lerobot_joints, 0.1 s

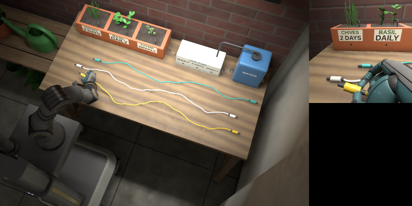R joints 62 22 32 141 -80 -38 82, 412 -12 898, 15 70 -70, 97 -22 -2, 2, tips 14 28 91, 15 49 92, 5 37 55. Torso joints 545. Base. Camera -225 -666 2570, 35 15 -93, 36 -93 -1
{"j1.pos": 62.2, "j2.pos": 22.4, "j3.pos": 31.7, "j4.pos": 141.0, "j5.pos": -80.3, "j6.pos": -38.2, "j7.pos": 81.6, "grip.pos": 2, "thumb_x.pos": 14.2, "thumb_y.pos": 28.3, "thumb_z.pos": 90.8, "index_x.pos": 15.2, "index_y.pos": 48.6, "index_z.pos": 92.3, "middle_x.pos": 5.4, "middle_y.pos": 36.9, "middle_z.pos": 54.7, "t1.pos": 544.9, "forward.pos": 0.0, "left.pos": 0.0, "turn_left.pos": 0.0}

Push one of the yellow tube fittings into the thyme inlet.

{"j1.pos": 62.0, "j2.pos": 21.3, "j3.pos": 30.6, "j4.pos": 138.3, "j5.pos": -69.5, "j6.pos": -33.2, "j7.pos": 81.3, "grip.pos": 0, "thumb_x.pos": 16.2, "thumb_y.pos": 42.2, "thumb_z.pos": 82.8, "index_x.pos": 18.2, "index_y.pos": 33.6, "index_z.pos": 83.3, "middle_x.pos": 5.4, "middle_y.pos": 37.9, "middle_z.pos": 52.7, "t1.pos": 544.9, "forward.pos": 0.1, "left.pos": 0.3, "turn_left.pos": 0.0}
